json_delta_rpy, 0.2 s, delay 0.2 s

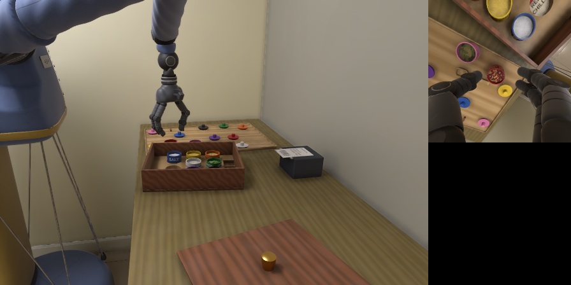R 576 -112 113, 0 -1 -100, -94 -34 0, 71, tips 0 -48 176, 15 46 178, -15 46 178. Base. Camera 386 -1275 475, 29 90 -34, 95 -30 1

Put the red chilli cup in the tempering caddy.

{"arm": {"position": {"x": 1.0, "y": 5.2, "z": -9.2}}}
